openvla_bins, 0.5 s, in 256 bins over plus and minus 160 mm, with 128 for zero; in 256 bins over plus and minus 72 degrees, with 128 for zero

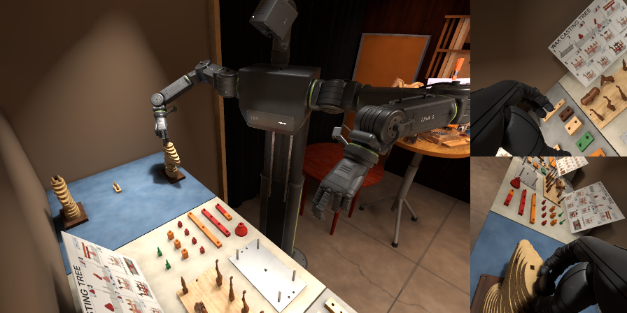R -360 -87 1269, 1 86 51, 22 50 -84, 25, tips 11 21 104, 20 59 105, 5 59 105, -8 36 48, -18 35 44. L 204 112 530, 2 86 51, 80 -32 51, 53, tips 12 -7 105, 20 -72 105, 5 -72 105, -8 -33 55, -18 -33 50. Base. Camera 789, -2 -86 -51

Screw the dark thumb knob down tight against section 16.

127 129 127 126 49 82 67 129 132 128 128 124 128 129 129 128 128 126 134 128 127 133 128 128 128 128 128 128 166 128 128 128 128 128 128 128 128 128 128 128 128 128 128 128 128 128 128
